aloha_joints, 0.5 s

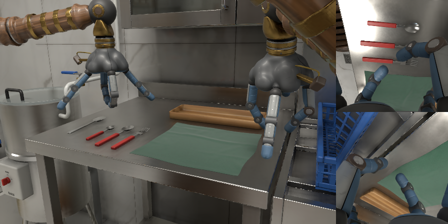R joints 77 47 -86 126 45 -105 -54, 585 -338 101, 24 0 -97, 0 100 0, 30, tips 0 -25 179, 146 0 157, 0 25 179, -146 0 157. L joints 50 65 -92 118 67 -99 -62, 571 162 102, 0 0 -100, 63 78 -1, 29, tips 0 24 163, 146 0 158, 0 -24 163, -140 0 163. Torso joints 425. Camera -116 -412 321, 85 45 -27, 46 -89 -3
[0.875, 1.139, -1.611, 2.067, 1.171, -1.735, -1.087, 0.15, 0.000, 0.024, 0.163, 0.146, 0.000, 0.158, 0.000, -0.024, 0.163, -0.140, 0.000, 0.163, 1.340, 0.823, -1.509, 2.194, 0.788, -1.830, -0.939, 0.15, 0.000, -0.025, 0.179, 0.146, 0.000, 0.157, 0.000, 0.025, 0.179, -0.146, 0.000, 0.157, 0.425]

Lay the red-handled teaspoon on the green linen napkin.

[0.964, 1.104, -1.646, 2.077, 1.122, -1.727, -0.597, 0.15, 0.000, 0.024, 0.163, 0.146, 0.000, 0.158, 0.000, -0.024, 0.162, -0.146, 0.000, 0.157, 1.375, 0.887, -1.578, 2.216, 0.813, -1.757, -0.889, 0.15, 0.000, -0.025, 0.178, 0.146, 0.000, 0.158, 0.000, 0.025, 0.178, -0.146, 0.000, 0.158, 0.424]
